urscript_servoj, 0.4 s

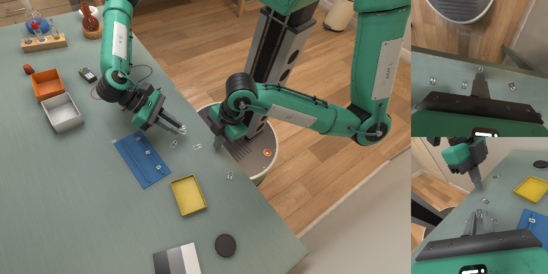R joints 46 17 -73 77 -75 68 -85, 471 85 45, -48 68 -56, 82 57 0, 15. L joints 2 31 -33 124 23 -98 37, 400 198 23, 16 -2 -99, 10 100 -1, 0. Torso joints 735. Camera 731 430 631, -43 -37 -82, -75 66 9
servoj([0.8013, 0.3015, -1.2777, 1.3419, -1.3056, 1.1857, -1.4787]) # right
rq_move(220) # right
servoj([0.0332, 0.5403, -0.5677, 2.1594, 0.3929, -1.7118, 0.6496]) # left
rq_move(255) # left
set_torso([0.735])

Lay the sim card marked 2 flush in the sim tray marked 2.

rq_move(233) # right
servoj([0.0238, 0.5427, -0.5697, 2.1605, 0.3853, -1.7012, 0.6509]) # left
rq_move(254) # left
